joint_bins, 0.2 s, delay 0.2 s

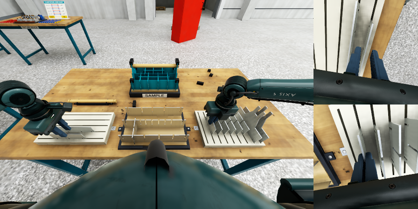R joints 102 59 -120 116 -94 70 -124, 394 -263 66, 0 0 -100, 1 -100 0, 2. L joints 74 89 -84 124 84 -82 -54, 327 380 98, 0 0 -100, -100 0 0, 20. Torso joints 440. Base. Head 0 48. Camera 108 0 506, 67 0 -74, 0 -100 0

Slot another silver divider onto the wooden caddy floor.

140 121 136 135 142 140 139 1 127 128 128 128 127 129 128 47 129 128 128 128 128 128
